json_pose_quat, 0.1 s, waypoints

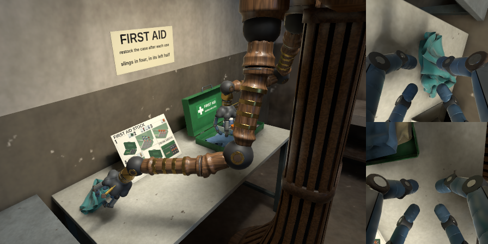R 398 -137 998, 0 0 -100, -49 87 0, 45, tips 0 -32 179, 32 0 179, 0 32 179, -32 0 179. L 651 598 915, 68 17 -71, 35 78 52, 52, tips 0 35 179, 36 0 180, 0 -37 180, -38 0 179. Base. Camera -231 1122 1678, 56 -73 -40, -81 -59 -5
{"right": {"position": [0.398, -0.137, 0.998], "rotation": [0.001, 0.255, -0.967, -0.002], "gripper": 0.045, "thumb": [0.000, -0.032, 0.179], "index": [0.032, 0.000, 0.179], "middle": [0.000, 0.032, 0.179], "ring": [-0.032, 0.000, 0.179]}, "left": {"position": [0.651, 0.598, 0.915], "rotation": [0.326, 0.266, 0.886, 0.194], "gripper": 0.052, "thumb": [0.000, 0.035, 0.179], "index": [0.036, 0.000, 0.180], "middle": [0.000, -0.037, 0.180], "ring": [-0.038, 0.000, 0.179]}, "base": [0.000, 0.000, 0.000]}

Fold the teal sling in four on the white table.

{"right": {"position": [0.398, -0.136, 0.998], "middle": [0.000, 0.031, 0.179]}, "left": {"position": [0.655, 0.601, 0.900], "rotation": [0.334, 0.261, 0.884, 0.195], "gripper": 0.037, "thumb": [0.000, 0.028, 0.178], "index": [0.028, 0.000, 0.180], "middle": [0.000, -0.027, 0.179], "ring": [-0.028, 0.000, 0.179]}}
